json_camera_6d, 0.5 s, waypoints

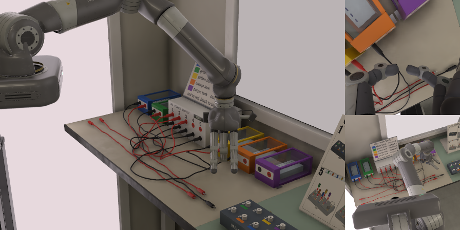R 166 137 1678, 2 95 31, -8 31 -95, 15, tips 0 -21 158, 30 125 157, 0 18 160, -30 122 159. Base. Camera 1590, -1 -93 -36
{"arm": {"position": [0.166, 0.137, 1.678], "rotation": [0.996, 0.004, -0.087, -0.084, 0.309, -0.947], "gripper": 0.015, "thumb": [0.000, -0.021, 0.158], "index": [0.030, 0.125, 0.157], "middle": [0.000, 0.018, 0.160], "ring": [-0.030, 0.122, 0.159]}, "base": [0.000, 0.000, 0.000]}

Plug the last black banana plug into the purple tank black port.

{"arm": {"position": [0.113, 0.176, 1.553], "rotation": [0.731, 0.239, -0.639, -0.682, 0.231, -0.694], "gripper": 0.015, "thumb": [0.000, -0.020, 0.158], "index": [0.030, 0.125, 0.157], "middle": [0.000, 0.019, 0.160], "ring": [-0.030, 0.126, 0.156]}, "base": [0.000, 0.000, 0.000]}
